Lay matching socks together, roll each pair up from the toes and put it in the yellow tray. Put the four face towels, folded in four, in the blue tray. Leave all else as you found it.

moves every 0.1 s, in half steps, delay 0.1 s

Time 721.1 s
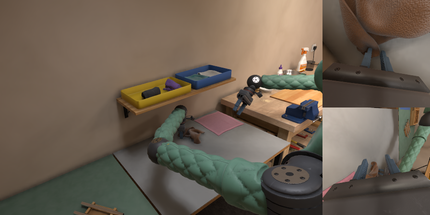C526 R605651533442571459442429460050e756609512 L524713569500599513500513401021e491644439

L501498503504500502495
L501500503
L499500502503500499496
L499498502
L499498502500500500496
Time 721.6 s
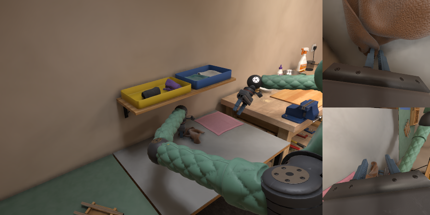C526 R605651533442571459442429460050e756609512 L524713570500599516500516401013e491644439

L501498503500500500500
L501498503502500501495
L500498500502500501495
L500498500
hold
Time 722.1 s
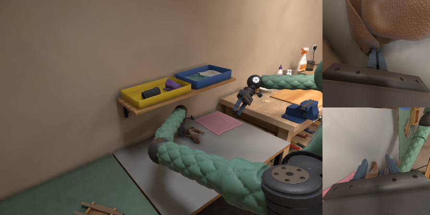C526 R605651533442571459442429460050e756609512 L524713571500599516500516401005e492644440

hold
L499500497500500500490
hold
hold
L497480486492502499500
